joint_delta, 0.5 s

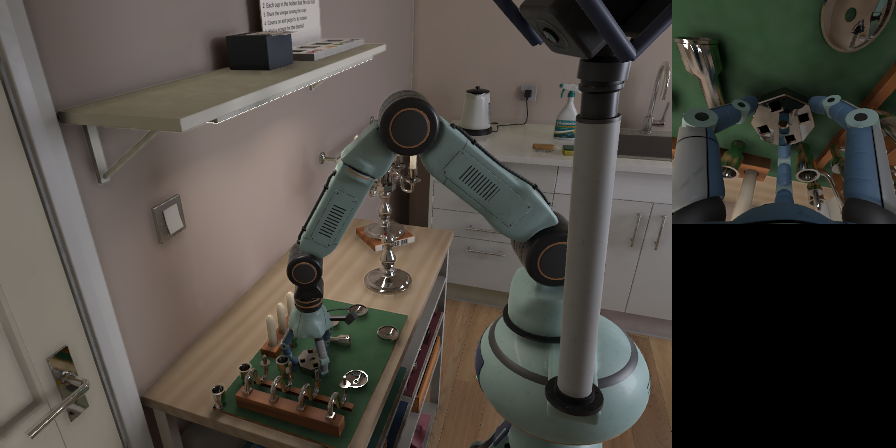R joints -20 37 109 -4 29 -57, 439 162 26, 0 0 -100, 18 98 0, 66, tips 0 -41 146, 34 20 147, -37 22 147. Torso joints 309. Base. Camera 34 921 775, 36 -83 -43, -92 -38 -4

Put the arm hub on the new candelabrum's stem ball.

R501485503502512500482t500527491i470482486m532478487 B500500500
